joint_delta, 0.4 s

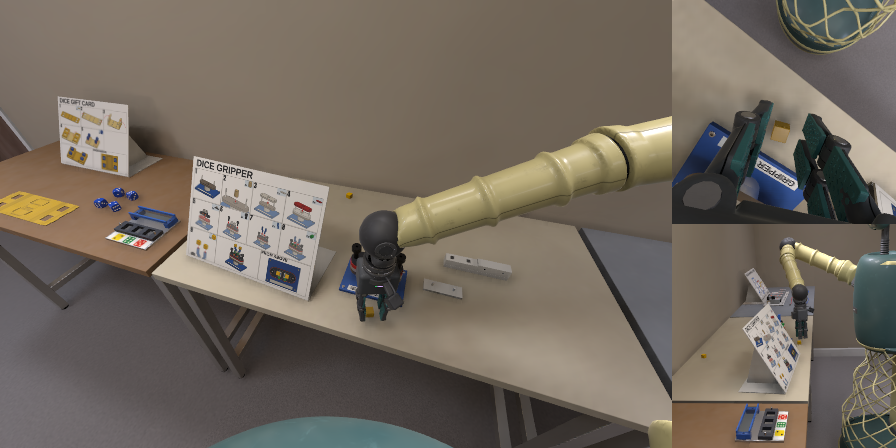R joints 119 33 59 135 -82 -63 -94, 485 -46 54, -1 0 -100, -13 99 0, 35. Torso joints 597. Base. Camera 135 7 604, 76 7 -65, 9 -100 0

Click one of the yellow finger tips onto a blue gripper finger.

R494497493499490506504501 B500500500
